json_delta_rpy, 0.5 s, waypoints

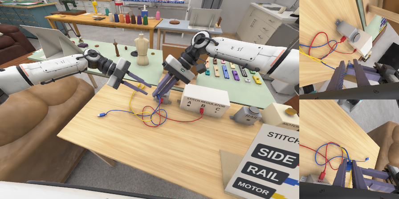R 489 11 999, -29 56 -78, -6 80 59, 15. L 519 61 1003, -6 -86 -51, 65 -42 63, 27. Base. Head 6 48. Camera 148 8 1347, 66 7 -74, 11 -99 0

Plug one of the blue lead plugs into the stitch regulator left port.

{"right": {"position": {"x": 3.3, "y": -111.8, "z": -58.9}, "rotation": {"roll": -16.0, "pitch": -19.3, "yaw": -14.3}, "grip": 0.00}, "left": {"position": {"x": 1.3, "y": 14.2, "z": 8.0}, "rotation": {"roll": 0.0, "pitch": 0.1, "yaw": -0.1}}, "base": {"forward": 0.0, "left": -0.1, "turn_left": 0.0}}
